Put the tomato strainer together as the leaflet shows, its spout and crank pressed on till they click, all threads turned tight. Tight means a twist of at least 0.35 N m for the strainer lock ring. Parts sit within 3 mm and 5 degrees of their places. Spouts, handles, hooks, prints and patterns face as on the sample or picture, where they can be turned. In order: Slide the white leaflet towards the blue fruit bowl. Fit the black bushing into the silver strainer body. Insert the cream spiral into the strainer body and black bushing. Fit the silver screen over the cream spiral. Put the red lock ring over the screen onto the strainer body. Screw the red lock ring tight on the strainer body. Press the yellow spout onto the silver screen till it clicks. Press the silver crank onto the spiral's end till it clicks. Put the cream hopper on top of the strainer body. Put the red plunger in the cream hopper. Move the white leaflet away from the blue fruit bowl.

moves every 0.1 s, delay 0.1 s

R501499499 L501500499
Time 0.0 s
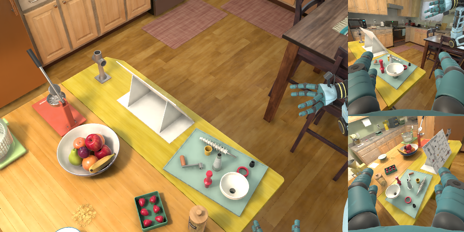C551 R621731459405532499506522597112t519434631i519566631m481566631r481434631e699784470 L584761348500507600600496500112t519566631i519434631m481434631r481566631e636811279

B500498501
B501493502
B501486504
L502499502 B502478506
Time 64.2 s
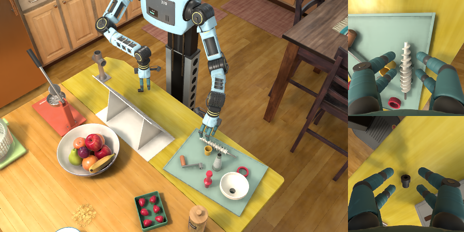C551 R463828575500600500510500400042t519471631i519529631m481529631r481471632e409771630 L544825487488598482556521580036t519526631i519474631m481474631r481527631e560789571

hold
R500501502
R500503502
R500507502
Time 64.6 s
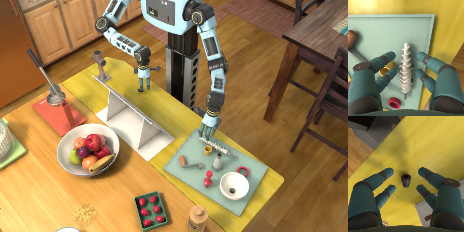C551 R462828576500600500510500400042t519471631i519529631m481529631r481471632e409771631 L544825487488598482556521580036t519526631i519474631m481474631r481527631e560789571

R499510502
R499514501
R500516501
R500516501
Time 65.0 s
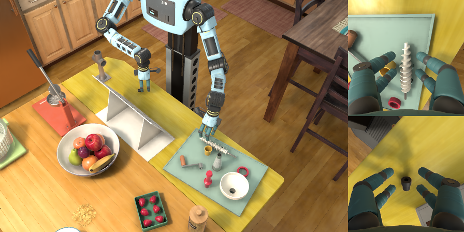C551 R462832576500600500510500400042t519471631i519529631m481529631r481471632e409772631 L544825487488598482556521580036t519526631i519474631m481474631r481527631e560789571

R501513502
R500510502
R500506502
hold
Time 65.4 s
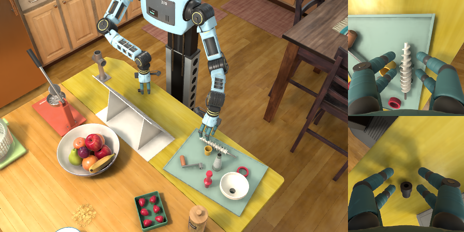C551 R462837576500600500510500400042t519471631i519529631m481529631r481471632e410773632 L544825487488598482556521580036t519526631i519474631m481474631r481527631e560789571

hold
hold
Rm500492500r500508500
Rm500487500r500514499
Rm500481495r500519495
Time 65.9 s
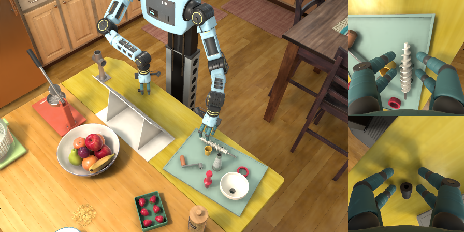C551 R462837576500600500510500400042t519471631i519529631m481525631r481475632e410774632 L544825487488598482556521580036t519526631i519474631m481474631r481527631e560789571

Rm500481494r500519494
Rm500481493r500518493
Rm500482493r500518493
hold
Rm500482492r500518492
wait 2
R500497501
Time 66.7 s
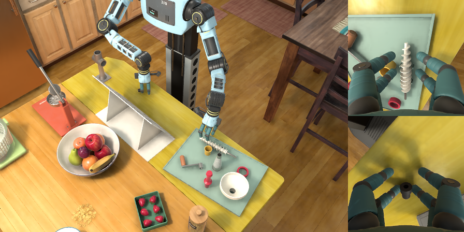C551 R462837576500600500510500400042t519471631i519529631m481517630r481483630e410774632 L544825487488598482556521580036t519526631i519474631m481474631r481527631e560789571

R500493501500501500500
R499485502500503500500
R497478503500507500500
R495470504499513500500
